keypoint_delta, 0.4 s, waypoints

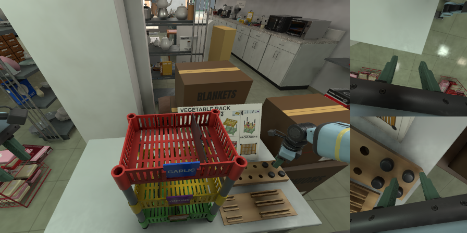R 495 605 380, 0 100 0, 64 0 77, 45. L -384 305 181, 0 100 -1, 9 -1 -100, 45. Base. Head -7 40. Camera 659, 0 64 77, 100 0 0

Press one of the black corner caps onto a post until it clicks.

R500515500500500500500500500 L500500500
